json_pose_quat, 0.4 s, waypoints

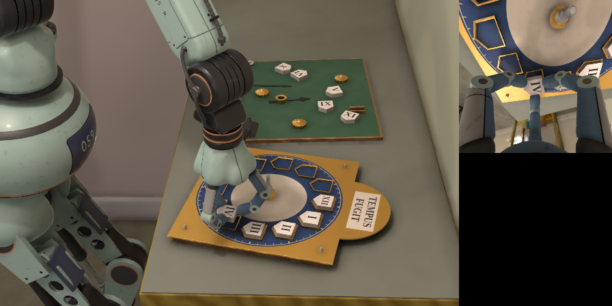R 416 -280 36, -1 1 -100, 66 -76 -1, 27, tips 0 -23 132, 19 10 132, -19 10 132. Base. Camera 597 -1147 781, -16 80 -57, 99 16 -5
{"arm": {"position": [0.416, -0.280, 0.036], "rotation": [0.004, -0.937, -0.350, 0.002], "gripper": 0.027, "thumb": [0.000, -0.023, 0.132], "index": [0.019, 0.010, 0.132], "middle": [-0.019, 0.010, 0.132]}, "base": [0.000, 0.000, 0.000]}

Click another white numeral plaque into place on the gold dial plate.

{"arm": {"position": [0.415, -0.280, 0.033], "gripper": 0.012, "thumb": [0.000, -0.016, 0.128], "index": [0.011, 0.002, 0.126], "middle": [-0.011, 0.004, 0.128]}}
